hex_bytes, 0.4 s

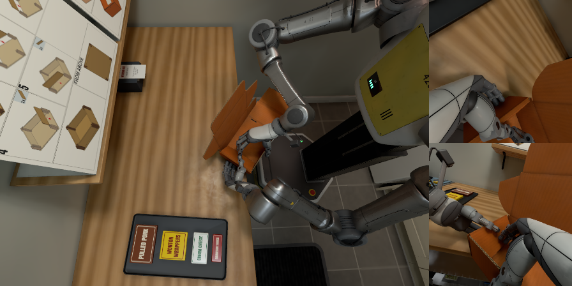R 173 751 231, -4 93 -37, -99 3 17, 89, tips 9 -8 133, 25 98 136, 7 97 135, -11 98 131. L 97 758 199, 3 26 97, 54 -82 20, 48, tips 13 -18 134, 25 -82 136, 6 -82 135, -12 -83 131. Base. Camera 814, 3 94 34, 100 -3 0

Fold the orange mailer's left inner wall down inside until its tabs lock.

7E785C82D8A07E98294E88008008007FD7B87FE7FF7B98008017B8800800800800800800800AED8017F3807800800800800800800800800800800800800
